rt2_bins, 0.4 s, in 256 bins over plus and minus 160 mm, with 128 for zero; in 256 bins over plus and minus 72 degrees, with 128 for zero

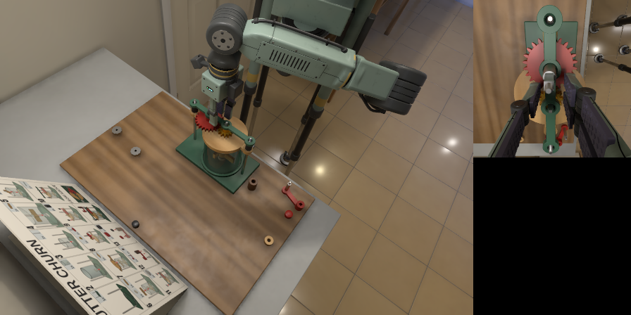R 536 -116 204, 0 0 -100, -96 29 0, 30. Base. Camera 1025 50 807, -54 -11 -84, -36 93 11

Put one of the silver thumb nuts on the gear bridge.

0 128 123 165 128 128 127 161 128 128 128
